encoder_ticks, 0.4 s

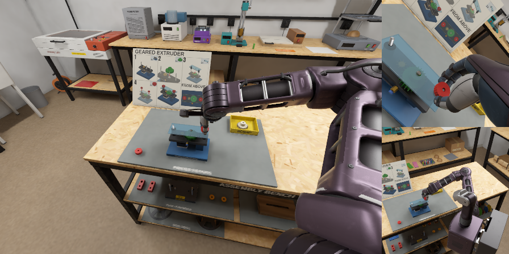R joints 125 59 -126 126 64 -76 94, 471 -240 130, 0 1 -100, 90 -43 -1, 21, tips 11 23 104, 20 56 105, 5 57 105, -8 36 47, -18 35 42. Torso joints 603. Base. Head -24 42. Camera 128 -37 492, 68 -30 -67, -40 -92 0
3473,2723,620,3480,2775,1183,3123,21,11,23,104,20,56,105,5,57,105,-8,36,47,-18,35,42,603,0,0,2048,1779,2523

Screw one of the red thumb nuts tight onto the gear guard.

3575,2438,415,3355,3036,1127,3588,6,14,32,102,19,50,104,5,52,104,-8,35,47,-18,35,43,603,0,0,2048,1780,2524
